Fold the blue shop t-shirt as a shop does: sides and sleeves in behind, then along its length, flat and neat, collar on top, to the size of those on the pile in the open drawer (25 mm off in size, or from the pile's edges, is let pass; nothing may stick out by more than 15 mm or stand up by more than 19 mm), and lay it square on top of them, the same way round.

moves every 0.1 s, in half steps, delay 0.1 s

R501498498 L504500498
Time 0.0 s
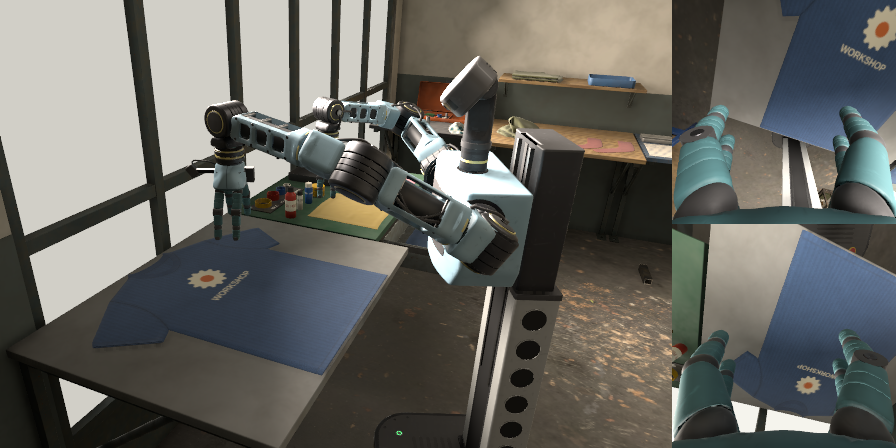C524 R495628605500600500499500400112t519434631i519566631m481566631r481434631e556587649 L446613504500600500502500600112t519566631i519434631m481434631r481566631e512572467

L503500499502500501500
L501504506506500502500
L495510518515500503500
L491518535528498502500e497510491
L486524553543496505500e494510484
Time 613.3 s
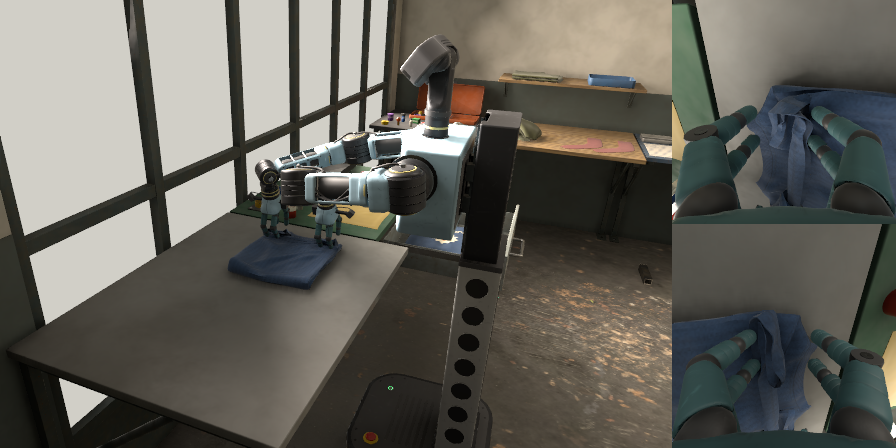C524 R452684653510597524535474590056t519464631i519536631m481536631r481464631e520613658 L498684636508597524469526409056t518536631i519464631m481464631r481536631e480610551

R512498522 L512498522
R512498522 L510498521
R511498519 L511498519
R510498517 L509498518t501499500
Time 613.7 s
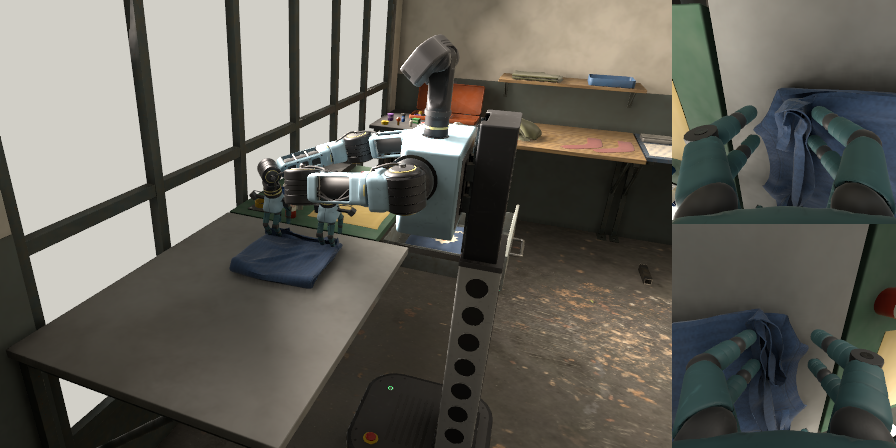C524 R454684657510597524535474590056t519464631i519536631m481536631r481464631e521613661 L499683640508597524468526409056t518537631i519464631m481464631r481536631e482610554

R509498516 L509498516
hold
L504500505
hold
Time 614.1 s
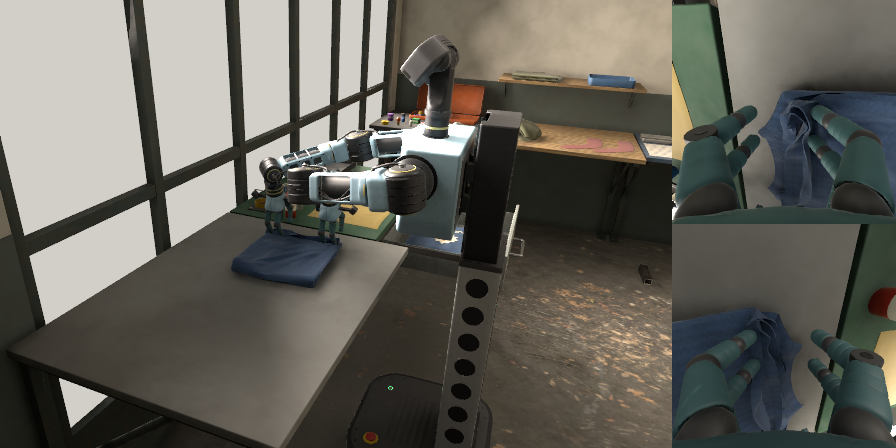C524 R455684659510597524535474590056t519464631i519536631m481536631r481464631e522613663 L500683642508597524468526409056t519536631i519464631m481464631r481536631e483611556

R503498499
Lt499499500
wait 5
R502492497499500502500 L501492498499500502500
R502486497496498502500i500499500m500499500r500501500 L501488498496500502500i500501500m500501500
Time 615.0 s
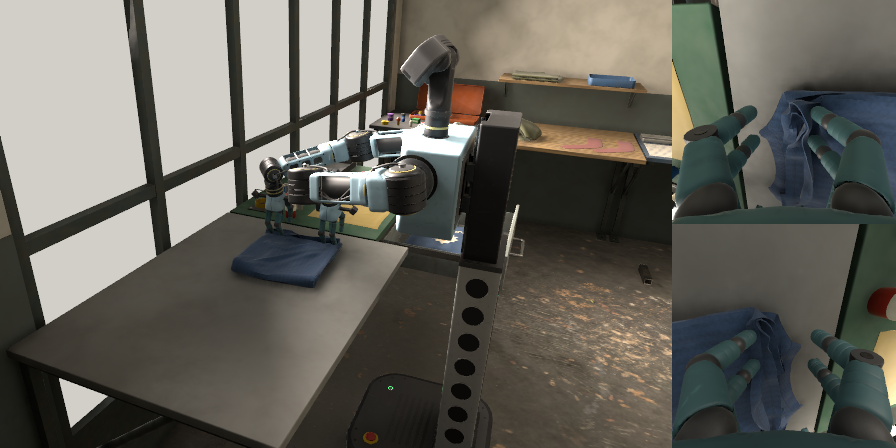C524 R455683659510597524535474590056t519464631i519536631m481536631r481464631e522613663 L500683642508597524468526409055t518536631i519464631m481464631r481536631e483611556

R502480497492498504500t500507499i500489499m500489499r500511499 L501482498493500503500t500493499i500510499m500510499r500490499
R503478495492498504500t500516497i500477495m500477495r500523495 L502480497492498502500t500486497i500521496m500521496r500479496
R502478494491498506500t500526493i500463487m500463487r500537487 L501478496491498503500t500476493i500535488m500535488r500464488
R501478491489498505500t500526491i500464483m500464483r500536484 L499478494491498503500t500474492i500535485m500535485r500464485
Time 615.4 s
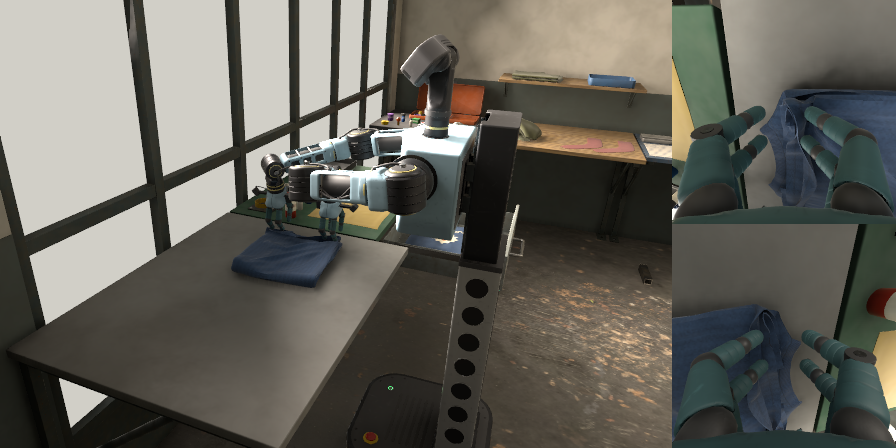C524 R455681659507598520534478591018t519480628i519515627m481514627r481485627e524612666 L500681642507598520469522407021t518521628i519484627m481484628r481517628e484609557

R500482490489498505500t500492503i500513504m500513504r500487504 L497480493491498503500t500507503i500488504m500488504r500511504
R500486490r500478508 L498486492491500503500m500478508r500522508
R500492490494500501500
R500494493497500501500 Li500489502r500510502
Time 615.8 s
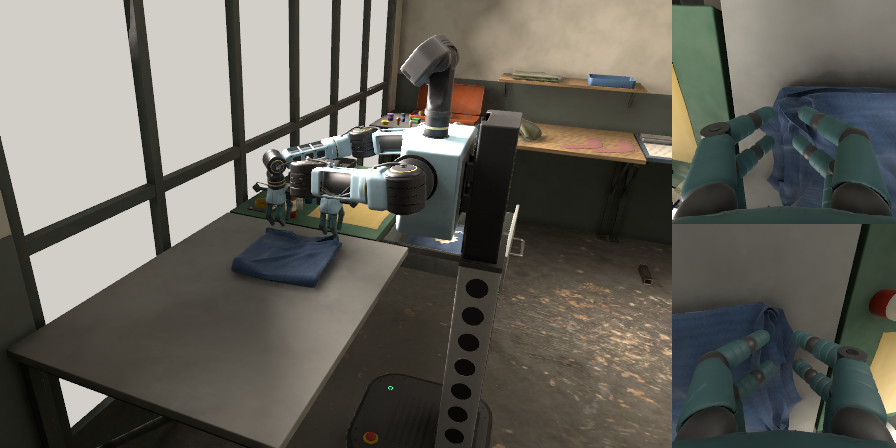C524 R455678658505599516534483593033t519474631i519523630m481523630r481476630e525611668 L500678641505599515469516406034t518526631i519476631m481476631r481524631e485607559

hold
L501498498
Rm500501500
hold
Rt500508500i500492500m500492500r500508500 Lt500492500i500508500m500509500r500491500
